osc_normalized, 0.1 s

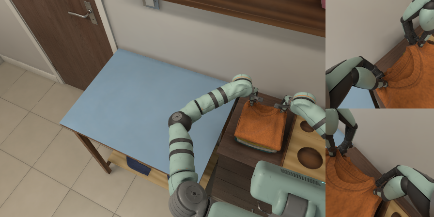R 668 7 97, -10 13 -99, 99 7 -9, 0, tips 12 37 103, 18 44 105, 1 43 105. L 666 134 97, -16 -19 -97, -98 14 14, 0, tips 13 -34 106, 18 -47 106, 5 -46 106. Base. Camera -82 149 1125, 47 29 -83, 40 -91 -10

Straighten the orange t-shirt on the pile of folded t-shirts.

[0.013, -0.002, 0.004, 0.000, 0.000, 0.000, 1.00, 0.000, 0.000, 0.000, 0.000, 0.000, 0.000, 0.000, 0.000, 0.000, 0.013, -0.004, 0.003, 0.000, 0.000, 0.000, 1.00, 0.000, 0.000, 0.000, 0.000, 0.000, 0.000, 0.000, 0.000, 0.000, 0.000, 0.000, 0.000]
